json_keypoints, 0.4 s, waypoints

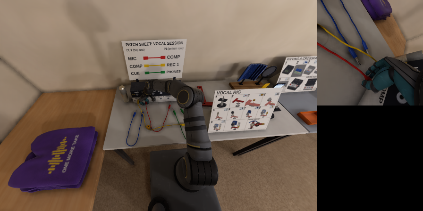R 551 208 45, 14 -26 -96, 1 97 -26, 16, tips 13 26 104, 18 55 105, 3 55 105. Base. Head -5 52. Camera 15 153 700, 61 -5 -79, -9 -100 0
{"arm": {"points": [533.8, 239.1, 159.2, 550.8, 190.8, 49.2, 551.3, 225.9, 39.9], "thumb": [13.4, 26.0, 104.0], "index": [18.0, 54.6, 105.0], "middle": [3.2, 55.4, 105.2]}, "base": [0.0, 0.0, 0.000], "head": [-0.085, 0.909]}

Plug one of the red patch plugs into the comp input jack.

{"arm": {"points": [511.4, 239.1, 156.9, 532.0, 189.1, 47.9, 532.3, 227.4, 37.6], "thumb": [12.4, 23.4, 104.0], "index": [18.0, 56.0, 105.0], "middle": [3.2, 55.1, 105.1]}, "base": [-0.1, 0.1, 0.000]}
